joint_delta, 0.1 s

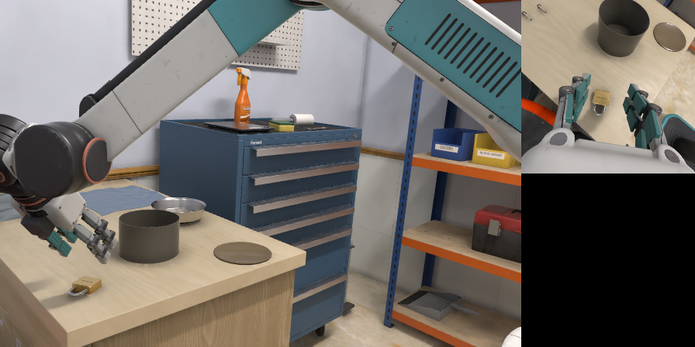R joints -31 57 129 -41 90 91, 758 241 90, 33 -57 -75, -86 -50 0, 68. Torso joints 38. Camera 17 552 390, 70 -69 -20, -69 -72 6

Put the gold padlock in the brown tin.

R500491491500500500500 T479
